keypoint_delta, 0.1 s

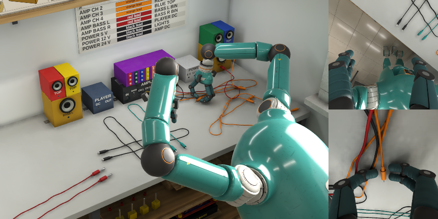R 179 1230 1900, -13 98 -14, 75 1 -66, 20, tips 0 -19 129, 12 18 130, -12 18 131. L 19 974 1314, 0 100 0, 40 0 92, 126, tips 0 75 145, 12 -74 147, -12 -74 147. Base. Camera 1231, 1 56 83, 100 -2 0

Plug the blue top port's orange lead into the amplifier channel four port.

R503501504496500502503500496t500500500i500501501m500500500 L500500500 B500500500
